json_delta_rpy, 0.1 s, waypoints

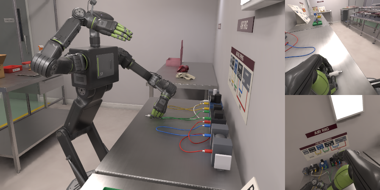R 335 -138 481, 21 80 -56, 98 -18 10, 96, tips 15 -12 123, 21 106 124, 4 106 125, -13 107 122, -28 104 102. L 414 23 -4, -44 -20 -87, -38 92 -2, 1, tips 18 -34 106, 19 -57 108, 7 -43 69, -10 -40 61, -21 -39 55. Base. Camera 1059 -1122 520, -50 82 -28, 85 52 0

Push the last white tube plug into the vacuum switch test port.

{"right": {"position": {"x": 0.0, "y": 0.5, "z": 0.1}, "rotation": {"roll": 0.0, "pitch": -0.1, "yaw": 0.0}}, "left": {"position": {"x": 0.3, "y": 1.4, "z": 4.0}, "grip": 0.00, "thumb": {"thumb_x": 2.0, "thumb_y": -20.9, "thumb_z": -13.1}, "index": {"index_x": 4.6, "index_y": 19.9, "index_z": -13.3}, "middle": {"middle_x": 0.0, "middle_y": 0.0, "middle_z": -4.9}, "ring": {"ring_x": 0.1, "ring_y": -0.9, "ring_z": -3.7}, "little": {"little_x": -0.4, "little_y": -1.0, "little_z": -3.4}}, "base": {"forward": -0.3, "left": 0.7, "turn_left": 0.0}}
